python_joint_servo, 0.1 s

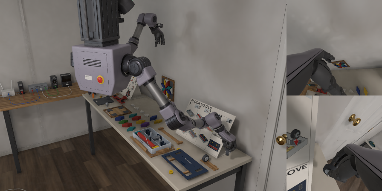R joints -3 37 71 0 -65 88, 355 -665 97, 0 -1 -100, 8 -100 1, 11, tips 15 33 124, 22 60 125, 5 59 125, -12 42 56, -27 38 52. L joints 81 -21 66 164 111 -171, 643 -31 668, 0 0 -100, -100 0 0, 96, tips 15 12 123, 26 -105 124, 5 -106 125, -16 -106 122, -40 -102 103. Torso joints 785. Base. Camera -1078 -917 967, 80 49 -35, 51 -86 -2
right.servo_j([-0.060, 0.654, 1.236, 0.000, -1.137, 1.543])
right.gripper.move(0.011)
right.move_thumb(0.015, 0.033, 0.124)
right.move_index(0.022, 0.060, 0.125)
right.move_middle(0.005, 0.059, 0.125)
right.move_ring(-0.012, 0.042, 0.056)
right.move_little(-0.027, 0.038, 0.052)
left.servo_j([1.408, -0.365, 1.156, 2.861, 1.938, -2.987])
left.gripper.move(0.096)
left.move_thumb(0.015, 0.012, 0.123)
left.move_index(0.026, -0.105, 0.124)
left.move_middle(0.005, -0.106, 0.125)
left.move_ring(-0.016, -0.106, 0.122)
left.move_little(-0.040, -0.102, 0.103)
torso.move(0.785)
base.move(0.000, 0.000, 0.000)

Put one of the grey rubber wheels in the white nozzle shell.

right.servo_j([-0.168, 0.691, 1.433, 0.035, -1.250, 1.603])
right.gripper.move(0.000)
right.move_thumb(0.017, 0.050, 0.119)
right.move_index(0.021, 0.052, 0.123)
right.move_middle(0.005, 0.050, 0.121)
right.move_little(-0.027, 0.039, 0.052)
